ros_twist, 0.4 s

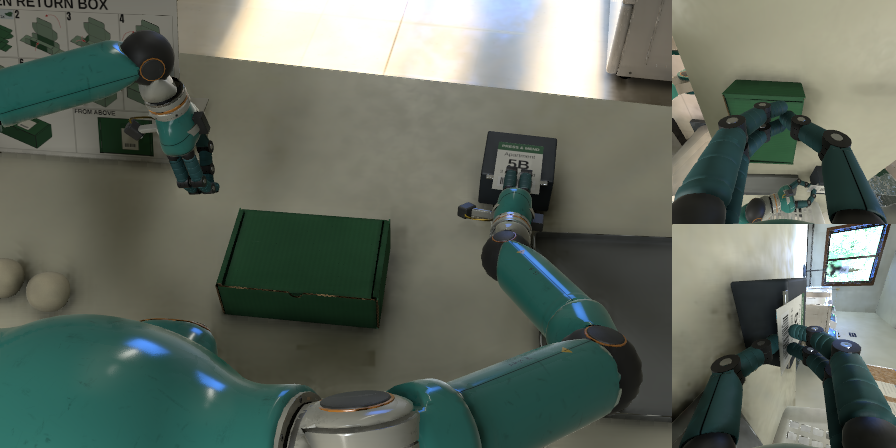R 724 -326 76, 94 1 -35, 35 1 94, 5, tips 0 -10 145, 12 13 146, -12 10 147. L 541 133 178, 1 -17 -98, 100 10 -1, 0, tips 0 4 144, 12 -4 146, -12 -4 146. Base. Camera -245 -333 1061, 63 21 -75, 25 -97 -6

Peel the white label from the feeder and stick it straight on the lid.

right_twist: {linear: {x: 0.000, y: 0.000, z: 0.000}, angular: {x: 0.00, y: 0.00, z: 0.00}}
right_gripper: {position: 0.000}
right_thumb: {thumb_x: 0.000, thumb_y: 0.002, thumb_z: -0.002}
right_index: {index_x: 0.000, index_y: -0.014, index_z: 0.000}
right_middle: {middle_x: 0.000, middle_y: 0.003, middle_z: -0.001}
left_twist: {linear: {x: 0.000, y: 0.000, z: 0.000}, angular: {x: 0.00, y: 0.00, z: 0.00}}
left_gripper: {position: 0.000}
left_thumb: {thumb_x: 0.000, thumb_y: 0.000, thumb_z: 0.000}
left_index: {index_x: 0.000, index_y: 0.001, index_z: -0.002}
left_middle: {middle_x: 0.000, middle_y: 0.000, middle_z: 0.000}
cmd_vel: {linear: {x: 0.000, y: 0.000}, angular: {z: 0.000}}
